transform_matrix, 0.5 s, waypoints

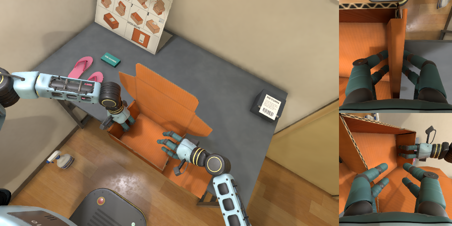R 485 -67 869, 3 86 -52, 5 51 86, 30, tips 19 -23 131, 19 23 131, -19 23 131, -19 -23 131. L 478 137 789, 0 -11 -99, 2 99 -11, 21, tips 19 18 129, 19 -20 130, -19 -20 130, -19 17 130. Base. Camera 273 -130 1564, 42 15 -90, 52 -85 11
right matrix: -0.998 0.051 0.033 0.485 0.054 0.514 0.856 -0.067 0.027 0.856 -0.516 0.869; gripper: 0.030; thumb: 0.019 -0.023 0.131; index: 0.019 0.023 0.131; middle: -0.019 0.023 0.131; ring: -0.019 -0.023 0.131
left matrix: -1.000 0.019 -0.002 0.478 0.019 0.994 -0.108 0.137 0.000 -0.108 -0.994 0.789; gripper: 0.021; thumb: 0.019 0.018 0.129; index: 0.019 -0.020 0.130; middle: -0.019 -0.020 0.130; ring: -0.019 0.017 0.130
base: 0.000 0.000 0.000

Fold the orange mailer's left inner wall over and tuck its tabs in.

right matrix: -0.998 0.053 0.031 0.486 0.054 0.503 0.863 -0.066 0.031 0.863 -0.505 0.863; gripper: 0.035; thumb: 0.018 -0.028 0.132; ring: -0.019 -0.033 0.132
left matrix: -1.000 0.018 -0.005 0.478 0.018 0.995 -0.101 0.141 0.004 -0.101 -0.995 0.784; gripper: 0.000; thumb: 0.019 0.005 0.124; index: 0.019 0.005 0.119; middle: -0.019 0.004 0.120; ring: -0.019 -0.006 0.119
